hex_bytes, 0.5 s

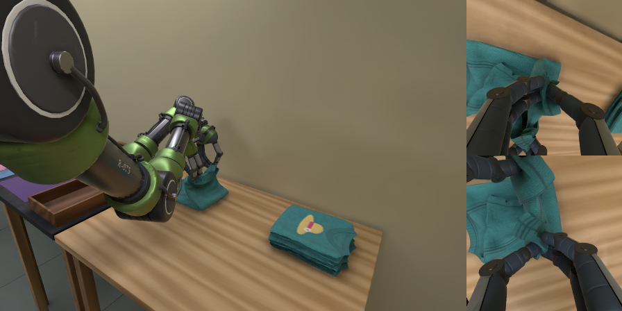R -124 437 871, 25 97 6, 73 -15 -66, 0, tips 0 -12 144, 12 3 146, -12 1 147. L -67 436 969, 21 97 -8, 91 -22 -34, 0, tips 0 9 145, 12 -8 147, -12 -8 146. Base. Camera 557, 1 38 93, 100 -3 0

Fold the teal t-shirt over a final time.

7906838EB7AB81080CFFF8008008008008008008008008008416658D77597FB801FFF800800800800800800800800800800800800
